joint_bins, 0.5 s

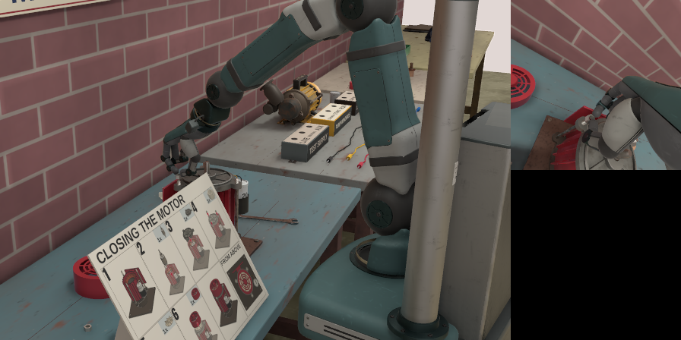R joints 5 8 120 15 2, 558 -23 204, -1 2 -100, 99 -11 -1, 2, tips 18 34 107, 19 56 108, 7 45 64. Torso joints 569. Base. Camera -331 1032 720, 52 -79 -34, -83 -56 2

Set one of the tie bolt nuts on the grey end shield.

129 130 133 118 138 0 128 128 128 128 128 128 128 128 128 128 128 128 128
